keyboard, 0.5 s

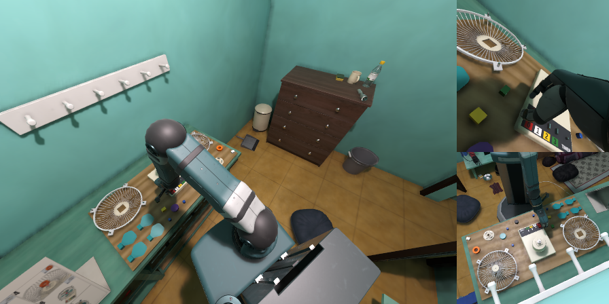R -366 811 390, -5 100 -5, -78 -1 63, 17, tips 15 23 124, 15 69 125, 7 43 69. Base. Camera 1666, 0 77 64, 100 0 0

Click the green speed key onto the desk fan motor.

> a28 f14 s25 k4 e3 j3 x1 middle 0 0 2
